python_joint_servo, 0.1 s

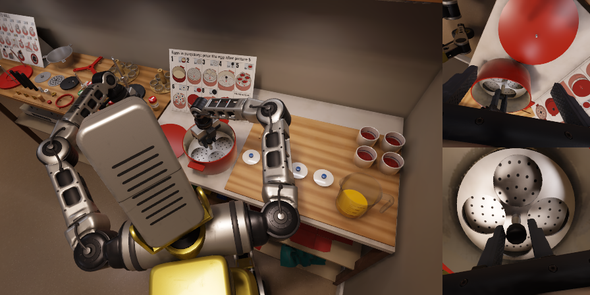R joints 101 15 -114 76 -74 73 23, 508 -60 90, 0 0 -100, 56 -83 1, 34. L joints 107 28 -105 55 124 -88 -74, 567 175 231, -6 -31 -95, 98 -18 0, 110. Torso joints 379. Base. Camera -163 -129 964, 59 2 -81, -12 -99 -12
right.servo_j([1.761, 0.255, -1.989, 1.325, -1.296, 1.268, 0.397])
right.gripper.move(0.034)
left.servo_j([1.870, 0.492, -1.834, 0.965, 2.163, -1.540, -1.299])
left.gripper.move(0.110)
torso.move(0.379)
base.move(0.000, 0.000, 0.000)

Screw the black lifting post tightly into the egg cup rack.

right.servo_j([1.744, 0.259, -1.961, 1.317, -1.312, 1.292, -0.103])
left.servo_j([1.871, 0.491, -1.833, 0.963, 2.163, -1.542, -1.299])
torso.move(0.378)
